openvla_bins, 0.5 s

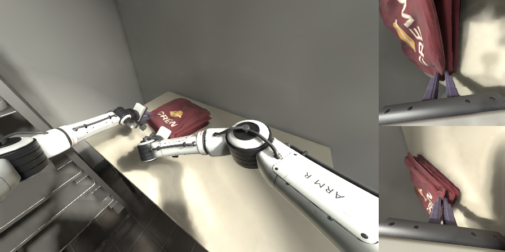R -116 46 670, 7 -13 99, -52 84 15, 7. L -253 -63 793, 14 -8 99, -53 84 14, 19. Base. Head 0 42. Camera 561, 0 -74 -67

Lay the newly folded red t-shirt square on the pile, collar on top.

127 138 96 128 128 128 51 119 136 100 128 128 128 51 128 128 128 128 128
